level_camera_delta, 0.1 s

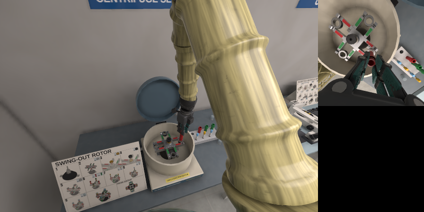R 145 604 530, -1 100 0, 76 1 65, 18. Base. Camera 854, 0 62 79, 100 0 0

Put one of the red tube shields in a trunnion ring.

R500505500500500500482 B500500500
